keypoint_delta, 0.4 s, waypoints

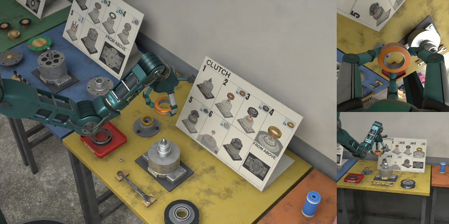R -14 1165 1155, 1 100 1, -51 1 -86, 68, tips 0 -41 152, 41 23 152, -34 20 152. Camera 2177, 0 72 69, 100 0 0

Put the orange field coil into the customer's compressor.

R500504373497501481503499513t500522493i471485491m526484489
